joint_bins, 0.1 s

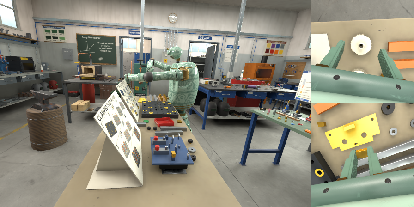R joints 122 33 -113 128 -116 86 -102, 404 -120 989, 19 -3 -98, -17 -99 -1, 21. L joints 93 10 -94 61 106 -90 64, 625 58 908, 18 -3 -98, -26 -96 -2, 69. Torso joints 302. Base. Camera 422 1525 1264, -8 -96 -27, -100 7 5

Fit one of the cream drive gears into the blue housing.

128 128 128 128 128 128 128 1 128 128 128 128 128 128 129 161 128 128 128 128
